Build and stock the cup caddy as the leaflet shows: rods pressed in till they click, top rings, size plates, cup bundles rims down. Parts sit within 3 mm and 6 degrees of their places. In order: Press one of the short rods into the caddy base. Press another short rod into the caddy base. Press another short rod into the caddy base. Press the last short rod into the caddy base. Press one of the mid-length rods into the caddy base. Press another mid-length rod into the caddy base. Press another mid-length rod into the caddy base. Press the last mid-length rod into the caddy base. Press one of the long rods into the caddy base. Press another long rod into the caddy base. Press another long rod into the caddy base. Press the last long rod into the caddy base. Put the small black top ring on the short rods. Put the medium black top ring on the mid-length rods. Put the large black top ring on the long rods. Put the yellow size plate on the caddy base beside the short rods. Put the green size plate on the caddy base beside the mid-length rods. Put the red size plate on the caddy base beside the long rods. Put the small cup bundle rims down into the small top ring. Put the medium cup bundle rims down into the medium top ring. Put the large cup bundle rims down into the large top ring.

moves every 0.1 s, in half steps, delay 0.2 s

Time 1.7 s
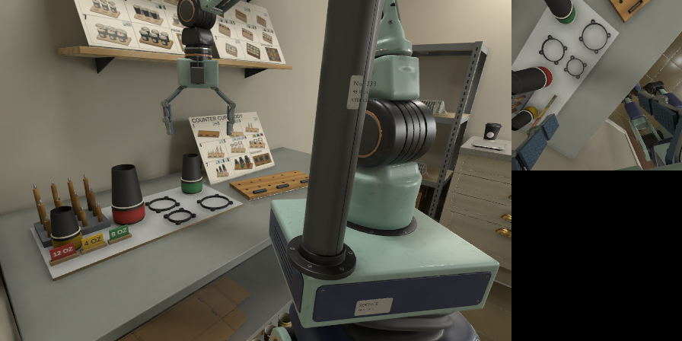C519 R463537428499600501599500516138e534435385

hold
R489504496503498500500
R475510492504496502500
R452520486508492504500
R432528481514486504500
R420534476517484504500
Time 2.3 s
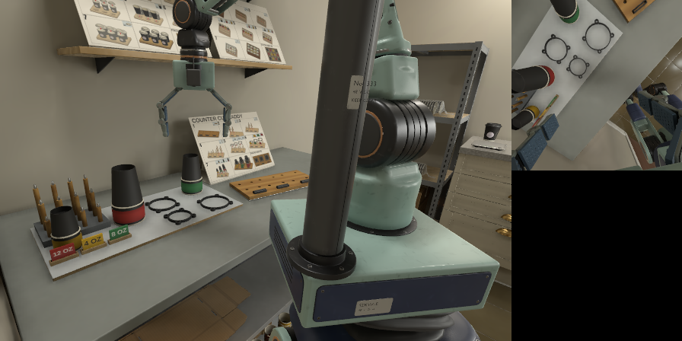C519 R458539426498600504598501519138e531436386

R413536474518484506460
R411536475518484509460
R411536475518484509460
R411536475518484509460
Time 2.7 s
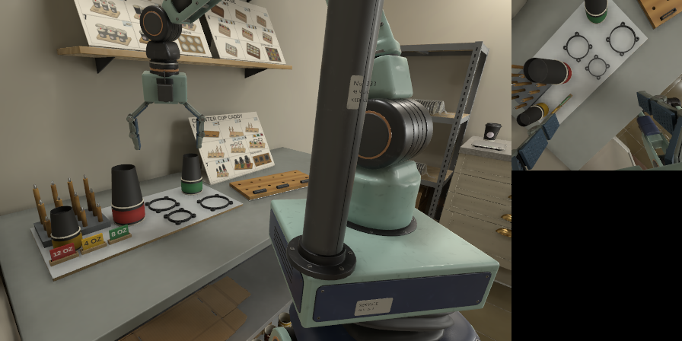C519 R440547420493599516595501531128e520440388

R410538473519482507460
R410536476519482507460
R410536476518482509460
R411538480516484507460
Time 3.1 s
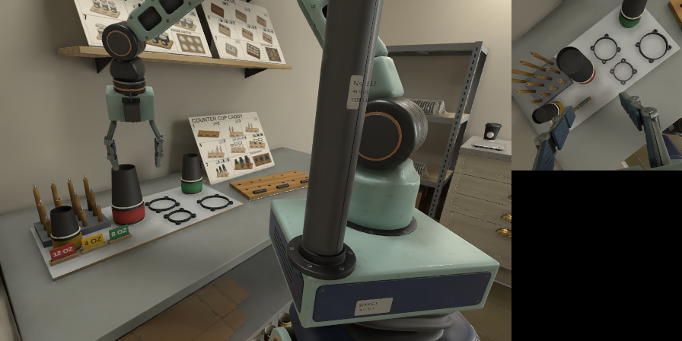C519 R420555415486595527590501543072e507446387

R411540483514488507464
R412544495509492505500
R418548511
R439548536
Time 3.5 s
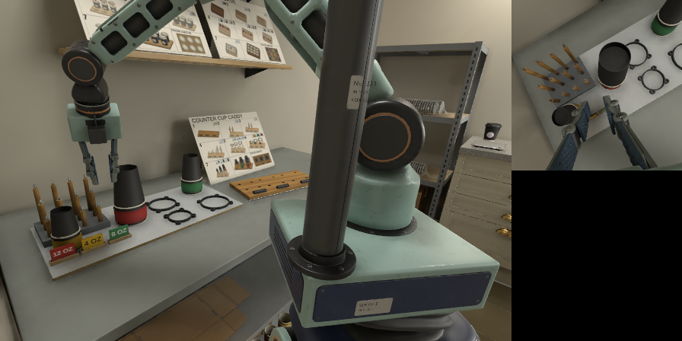C519 R401564411480592534586500551021e492457385

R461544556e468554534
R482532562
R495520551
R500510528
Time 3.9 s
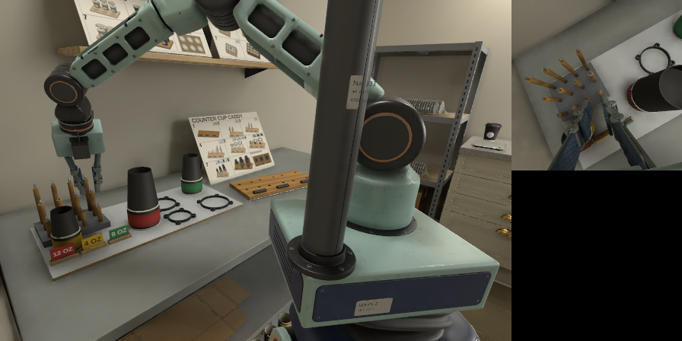C519 R391573420480592535586500551021e483469390

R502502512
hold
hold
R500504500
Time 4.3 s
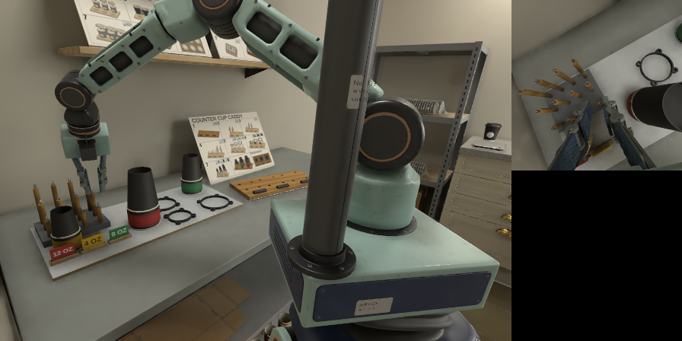C519 R391574424479591535586500552021e483470392

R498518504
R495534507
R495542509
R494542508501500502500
